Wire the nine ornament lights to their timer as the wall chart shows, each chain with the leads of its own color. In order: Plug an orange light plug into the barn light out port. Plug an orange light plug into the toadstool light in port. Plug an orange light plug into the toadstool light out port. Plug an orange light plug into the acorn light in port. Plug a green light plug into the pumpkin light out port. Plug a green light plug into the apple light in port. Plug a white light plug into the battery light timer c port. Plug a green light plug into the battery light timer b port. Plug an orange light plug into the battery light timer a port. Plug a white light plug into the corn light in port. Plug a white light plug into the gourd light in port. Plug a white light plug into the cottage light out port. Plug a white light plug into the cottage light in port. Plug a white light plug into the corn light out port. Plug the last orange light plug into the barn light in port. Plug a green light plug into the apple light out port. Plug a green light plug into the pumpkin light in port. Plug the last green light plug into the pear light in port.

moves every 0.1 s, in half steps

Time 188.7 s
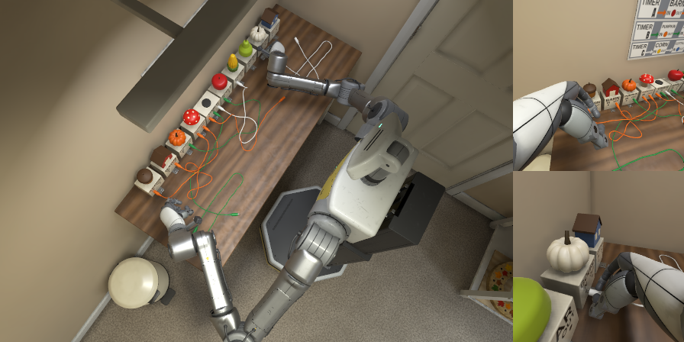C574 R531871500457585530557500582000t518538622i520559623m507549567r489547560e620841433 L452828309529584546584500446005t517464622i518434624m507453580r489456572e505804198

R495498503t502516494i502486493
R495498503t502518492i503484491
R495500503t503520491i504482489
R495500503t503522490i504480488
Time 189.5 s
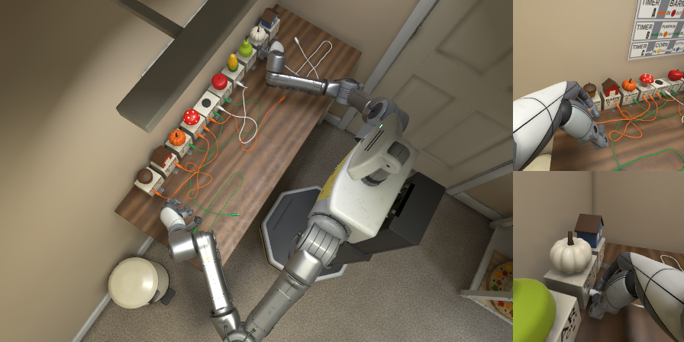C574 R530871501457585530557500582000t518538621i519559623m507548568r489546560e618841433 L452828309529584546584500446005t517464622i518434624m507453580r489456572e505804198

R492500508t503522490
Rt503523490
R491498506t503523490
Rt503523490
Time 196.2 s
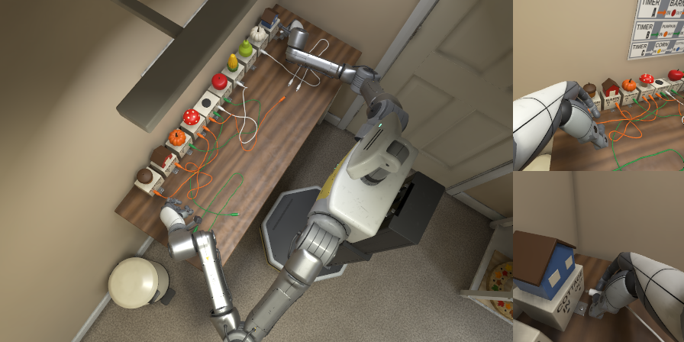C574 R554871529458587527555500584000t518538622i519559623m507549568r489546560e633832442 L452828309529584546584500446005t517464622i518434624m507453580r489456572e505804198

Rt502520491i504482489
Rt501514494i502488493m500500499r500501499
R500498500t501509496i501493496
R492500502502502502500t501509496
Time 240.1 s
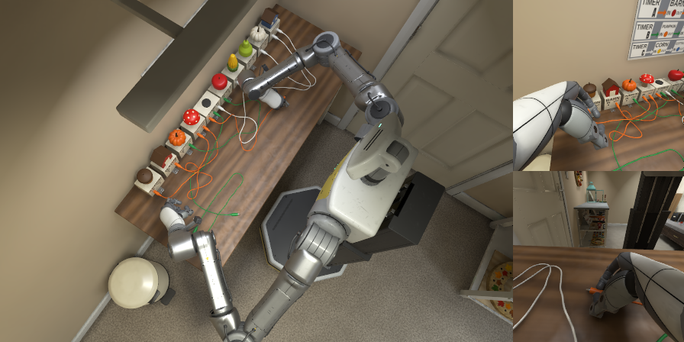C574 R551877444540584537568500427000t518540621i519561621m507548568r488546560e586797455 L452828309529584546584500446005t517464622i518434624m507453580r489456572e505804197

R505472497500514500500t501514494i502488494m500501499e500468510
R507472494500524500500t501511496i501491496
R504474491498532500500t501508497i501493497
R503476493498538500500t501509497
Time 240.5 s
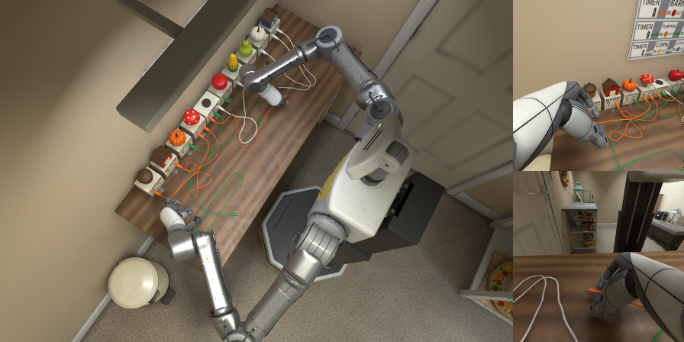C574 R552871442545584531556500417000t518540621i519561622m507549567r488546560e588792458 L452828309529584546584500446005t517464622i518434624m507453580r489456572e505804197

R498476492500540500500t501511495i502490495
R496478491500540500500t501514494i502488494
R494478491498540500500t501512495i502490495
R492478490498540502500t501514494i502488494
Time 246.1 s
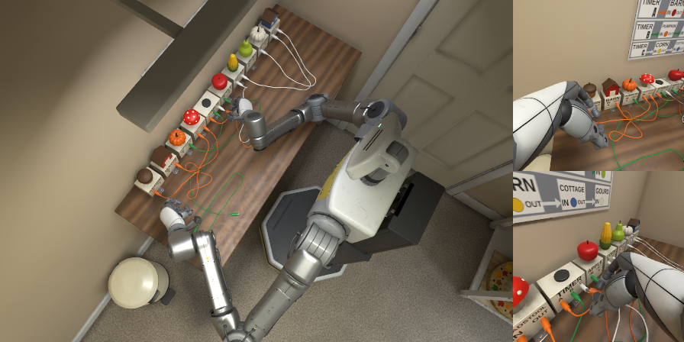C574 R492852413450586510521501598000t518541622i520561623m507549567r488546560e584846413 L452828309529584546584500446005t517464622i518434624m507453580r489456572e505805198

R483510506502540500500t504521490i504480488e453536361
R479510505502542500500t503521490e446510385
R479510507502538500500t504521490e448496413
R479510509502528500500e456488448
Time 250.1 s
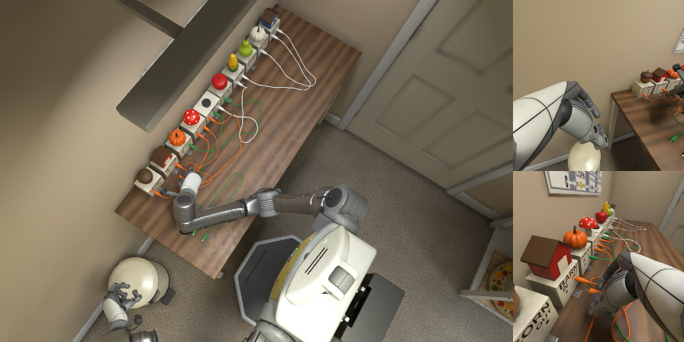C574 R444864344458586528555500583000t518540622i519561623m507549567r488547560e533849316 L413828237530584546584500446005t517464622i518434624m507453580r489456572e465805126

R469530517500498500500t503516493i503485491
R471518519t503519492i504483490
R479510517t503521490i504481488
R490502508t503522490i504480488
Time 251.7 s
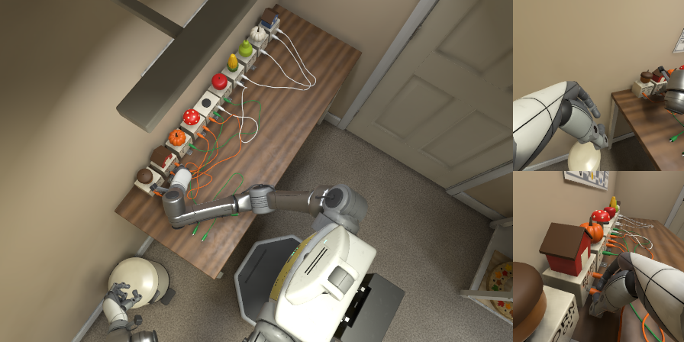C574 R434871350458586529556500583000t518540622i519561623m507549567r488547560e526843319 L413828237530584546584500446005t517464622i518434624m507453580r489456572e465805126

R497498505t502513495i502488494
R495498505t502515493i503486492
R495498505t502518493i503484491
R495500505t503520491i504482489 L502498502
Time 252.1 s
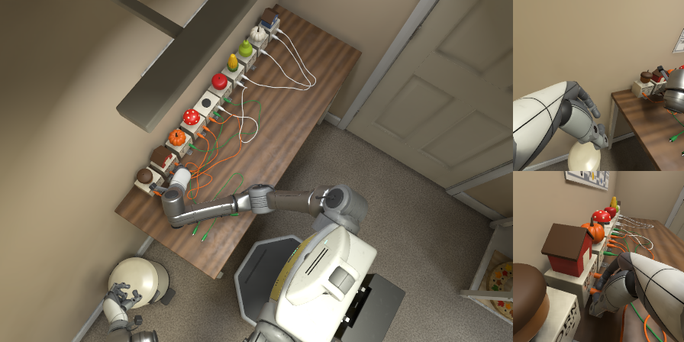C574 R433871351458586529556500583000t518540622i521561623m507549567r488547560e525843319 L413828237530584546584500446005t517464622i518434624m507453580r489456572e465805126

R495498505t503521490i502480487
R495498505t503522490
R495498505t503522490
R493498506t503521490
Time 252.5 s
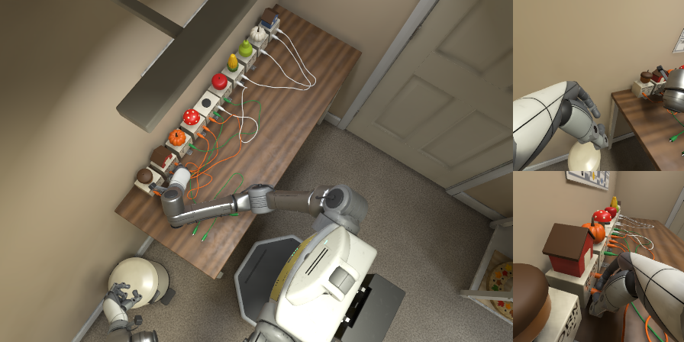C574 R433871351458586529556500583000t518540622i520561623m507549567r488547560e525842319 L413828237530584546584500446005t517464622i518434624m507453580r489456572e465805126

Rt503521490
R492498508t503522490
R492498508t503522490
R492498508
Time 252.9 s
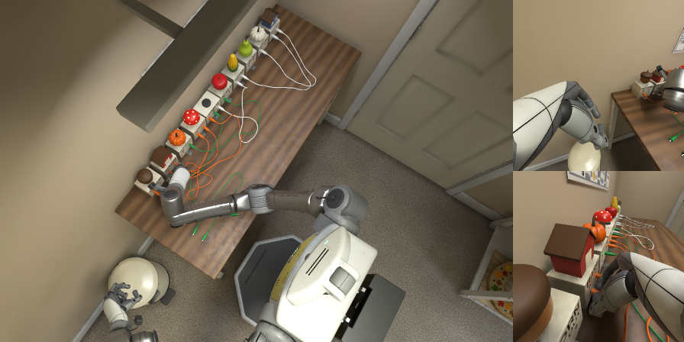C574 R432871351458586529556500583000t518540622i520561623m507549567r488547560e524842319 L413828237530584546584500446005t517464622i518434624m507453580r489456572e465805126

hold
R498498502
R502498500
R506498499
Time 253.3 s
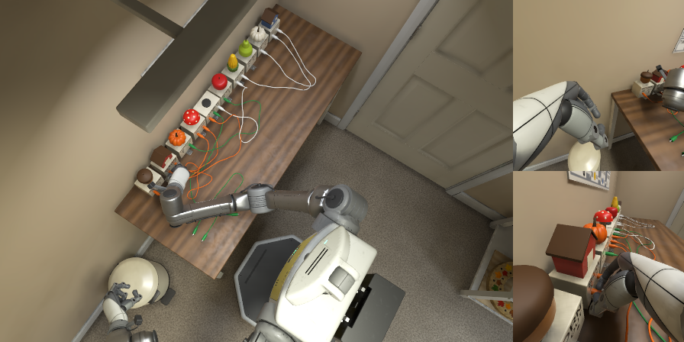C574 R432871352458586529556500583000t518540622i520561623m507549567r488547560e524842319 L413828237530584546584500446005t517464622i518434624m507453580r489456572e465805126

hold
Rt503517492i502484491
Rt502511495i501489494m500500499r500500499
Rt502510496i500490495
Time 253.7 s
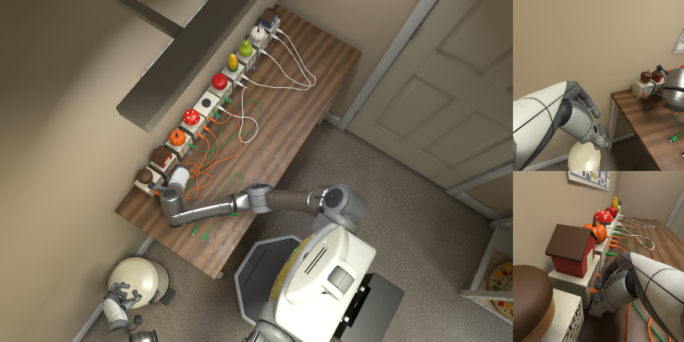C574 R432871351458586529556500583000t518540622i520561623m507549567r488547560e525842319 L413828237530584546584500446005t517464622i518434624m507453580r489456572e465805126

R502500500t501505498i500495498m500499500
Rt500501500i501500500m500500501r500500501
Rt500499500i501501500
R502500502
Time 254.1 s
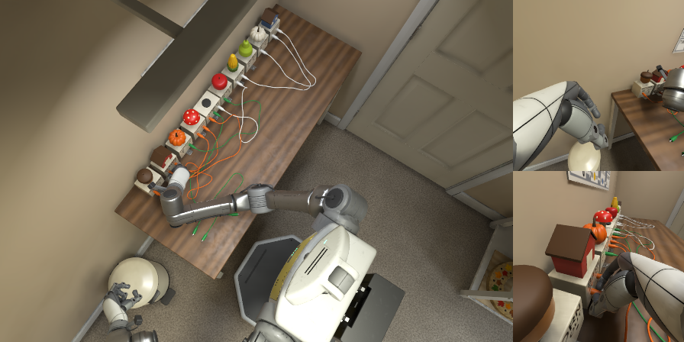C574 R432871351458586529556500583001t518539622i520562623m507549567r488547560e525842319 L413828237530584546584500446005t517464622i518434624m507453580r489456572e465805126

Rt500499500i501501500
Rt500499500i500501500
Rt500498500i500503500
hold
Ri500501500
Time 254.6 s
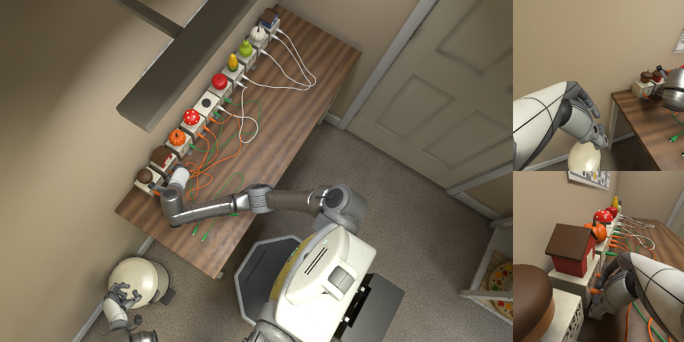C574 R432871351458586529556500583004t517537622i520565623m507549567r488547560e525842319 L413828237530584546584500446005t517464622i518434624m507453580r489456572e465805126

Rm500500501r500499501
R504490499t500499500i499500501m500499506r500498505
R505478497m500498508r500499506
R512470491500496500500i499501501m500498508r501499506
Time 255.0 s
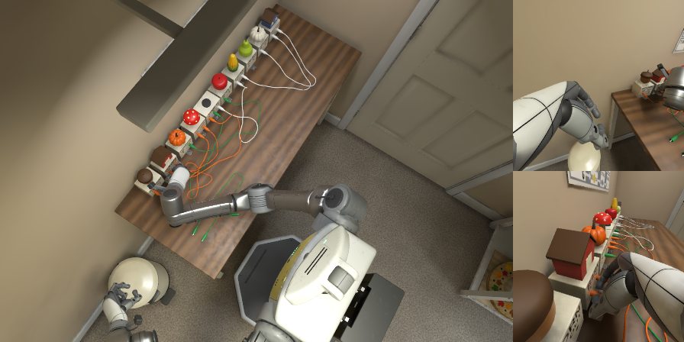C574 R432868351458586528556500583004t517536622i519565624m507547574r489546566e525842319 L413828237530584546584500446005t517464622i518434624m507453580r489456572e465805126

R523468485500488500500m499500506r501499505
R530470477500478502500m499500504r500498504
R531474473500470502500i499500500e546524525
R532480468500464500500
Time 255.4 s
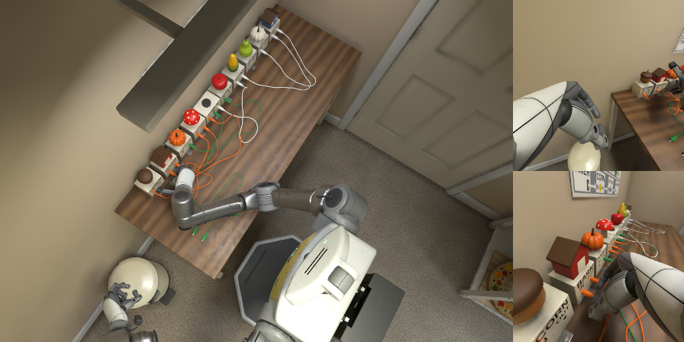C574 R437863346453586522543500590005t517536622i519566624m506547579r489544570e532846322 L413828237530584546584500446005t517464622i518434624m507453580r489456572e465805126

R532484466500460500500m500500501r500500501
R529486465500460500500
R529488465500460502500
R527492463500460502500e549514528
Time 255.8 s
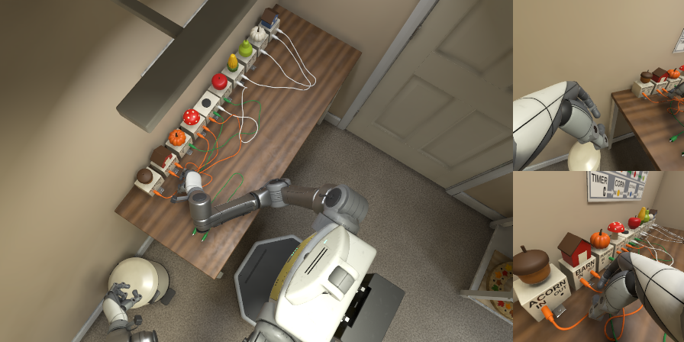C574 R443860337448585507512500599005t517536622i518566624m506547580r489544571e543851327 L413828237530584546584500446005t517464622i518434624m507453580r489456572e465805126

R529496463500460500500e548510530
R527496463500460500500e547508529
R526496461498460502500e547506527
R526496461498460502500e545504529
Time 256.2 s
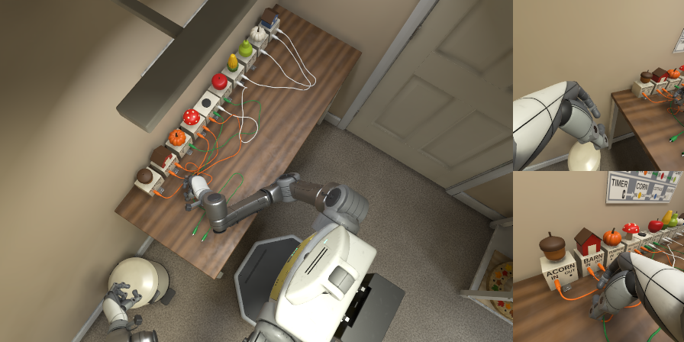C574 R449859328448585492483499599005t517536622i518566624m506547580r489544571e554853333 L413828237530584546584500446005t517464622i518434624m507453580r489456572e465805126

R524500462498460500500e543500529
R524502462498460500500e541498530
R524502460498460500500e539496530
R522504460498460502500e538492533
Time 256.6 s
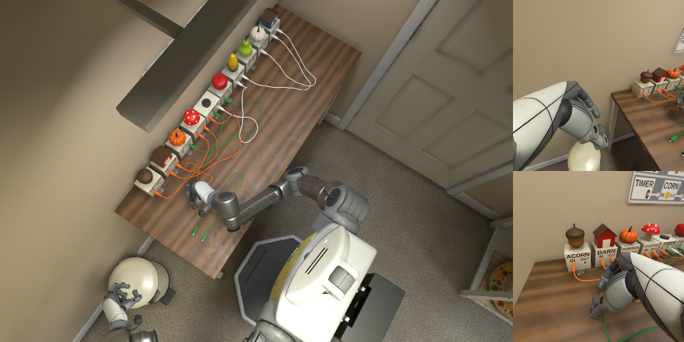C574 R453860321452585479459500591005t517536622i518566624m506547580r489544571e563853339 L413828237530584546584500446005t517464622i518434624m507453580r489456572e465805126

R522506460498460502500
R522508462498460500500
R520510463498460500500
R518512461498460500500
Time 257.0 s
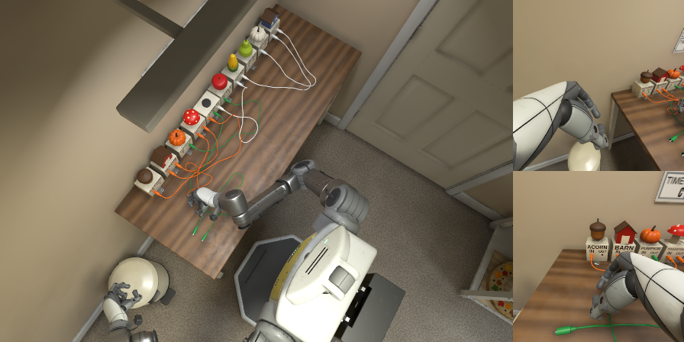C574 R458862310461585464432500573005t517536622i518566624m506547580r489544571e570851346 L413828237530584546584500446005t517464622i518434624m507453580r489456572e465805126

R516514462498460500500e519480539
R515518464498460500500e513476542
R511524467498460500500
R509526474498464500500
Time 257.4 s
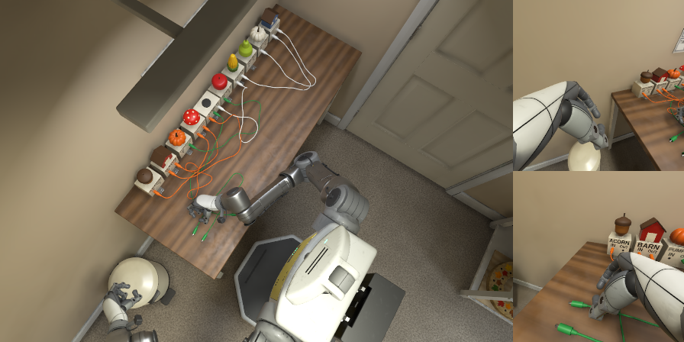C574 R461867302473585454414500551005t517536622i518566624m506547580r489544571e573847353 L413828237530584546584500446005t517464622i518434624m507453580r489456572e465805126

R504526483498472500500
R500518492498482500500
R499508496
hold
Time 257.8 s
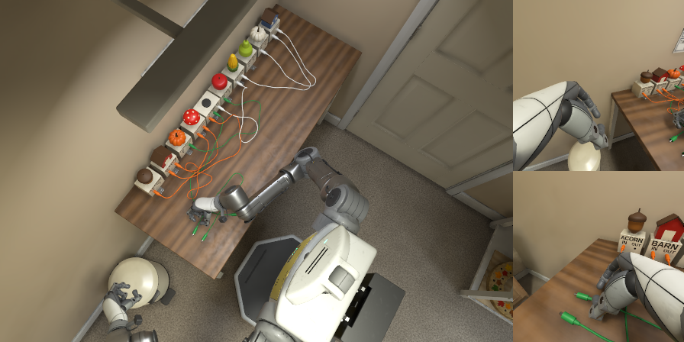C574 R461870300478584451409500541005t517536622i518566624m506547580r489544571e573844356 L413828237530584546584500446005t517464622i518434624m507453580r489456572e465805126

hold
hold
R494514481t500496500i500503500
R484526463500498500500i499504500
R486532464t499496500
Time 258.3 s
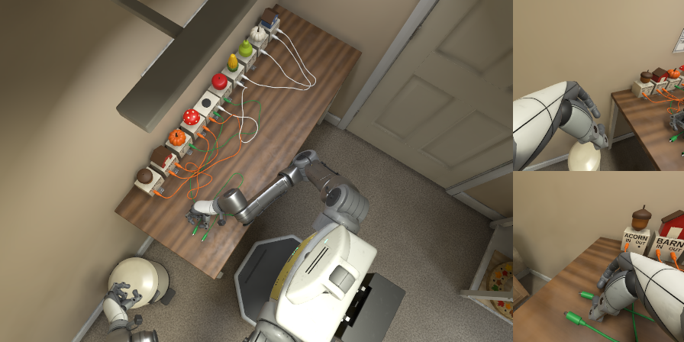C574 R460872297478584450409500541007t517534622i518568624m506547580r489544571e571847353 L413828237530584546584500446005t517464622i518434624m507453580r489456572e465805126

R493528479
R501524494t500499500
R502514500e502502498
R502508502e500498502
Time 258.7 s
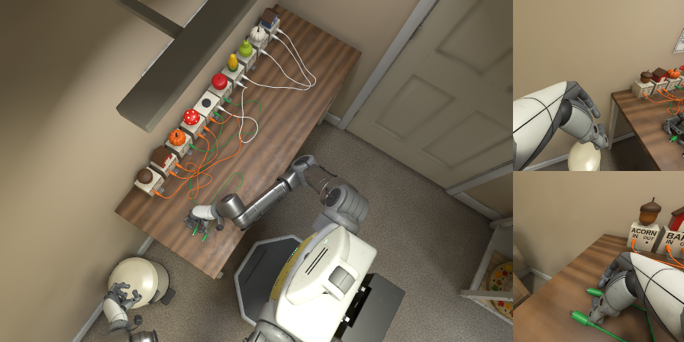C574 R458877293478584450408500540011t517531622i518570624m506547580r489544571e570849350 L413828237530584546584500446005t517464622i518434624m507453580r489456572e465805126

R502506502500500500500
hold
Ri500501500
Rt500500501
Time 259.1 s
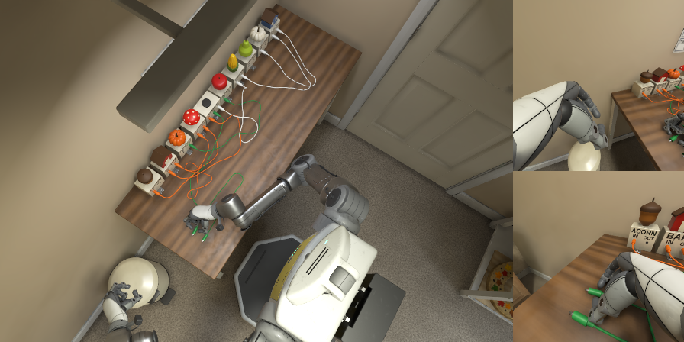C574 R458878293478584450408500540011t517531622i518570623m506547580r489544571e570848350 L413828237530584546584500446005t517464622i518434624m507453580r489456572e465805126

R502506502t500501501i500499501
Rt500504501i500496501
hold
Rt500504500i500495500
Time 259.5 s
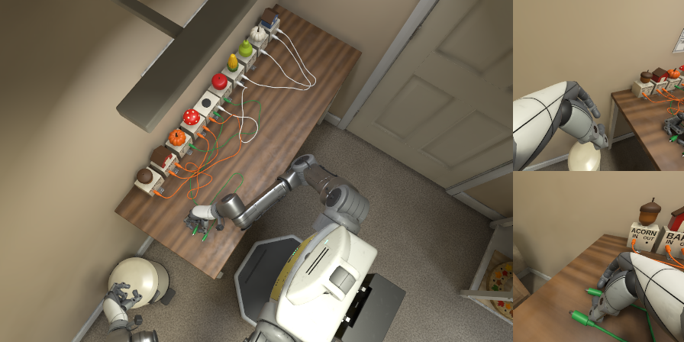C574 R458878293478584450408500540008t517533622i518568624m506547580r489544571e570848350 L413828237530584546584500446005t517464622i518434624m507453580r489456572e465805126

Rt501504500i501495500
Rt501504500
Ri500496501
Rt500500501i500496501
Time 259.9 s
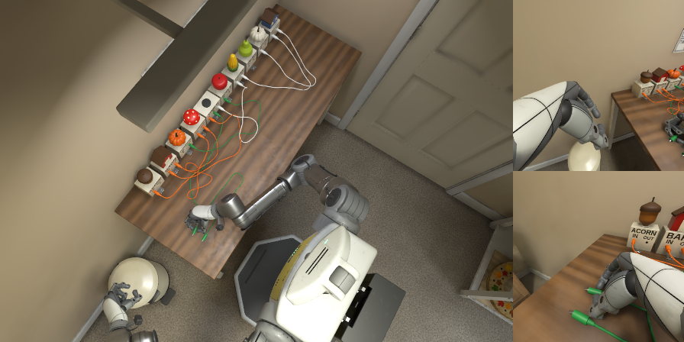C574 R458878293478584450408500540001t518537622i519563624m506547580r489544571e570848350 L413828237530584546584500446005t517464622i518434624m507453580r489456572e465805126

Rt501506498i501493497m500500499r500500499
Rt501516494i502485491m500500497r500500497
Rt502523490i504480487m500500496
Rt502522491m500500497r500500497
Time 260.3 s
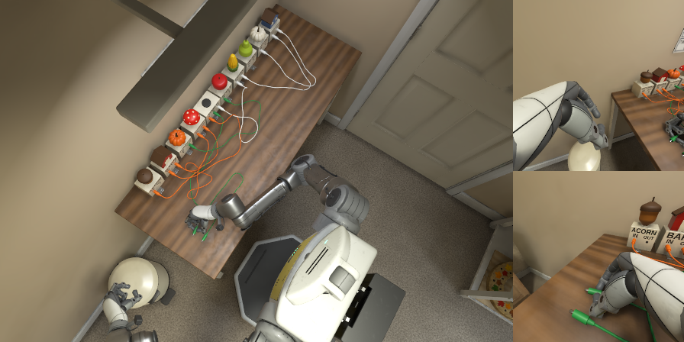C574 R458878293478584450408500540000t518539621i519560622m507547577r489544569e570848350 L413828237530584546584500446005t517464622i518434624m507453580r489456572e465805126

R502502502t502522491m500500497r500500497
Rt502521491m500500497r500500497
Rt502521491m500500497r500501497
Rt502521491m500500497r500501497
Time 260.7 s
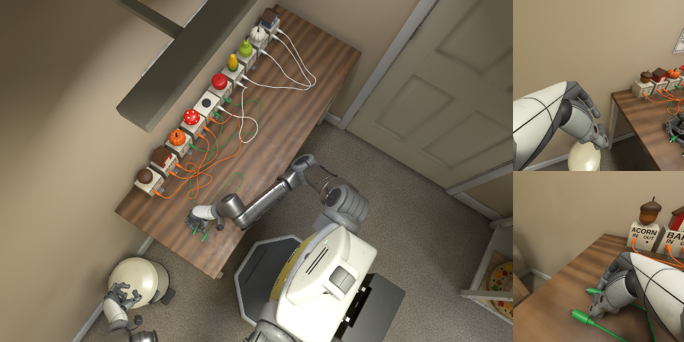C574 R458878293478584450408500540000t518539621i519560622m507547573r489544565e570848350 L413828237530584546584500446005t517464622i518434624m507453580r489456572e465805126

Rt502521491m500500497r500501497
Rt502521491m500500497r500501497
Rt502521491m500501497
R502500502t502521491r500501498
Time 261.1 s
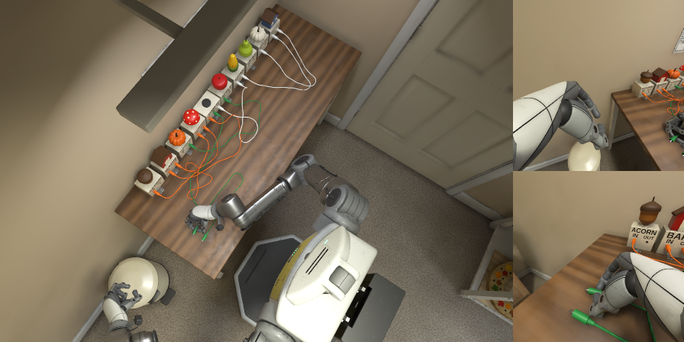C574 R458878293478584450408500540000t518539621i519560622m507547569r489545561e570848350 L413828237530584546584500446005t517464622i518434624m507453580r489456572e465805126

R502490502t502521491m500501499r500501499
R502480502t502521491m500501499
R506470507500506500500t501519492i503482490
R510466516500514498500t500514495i502487494r500501499
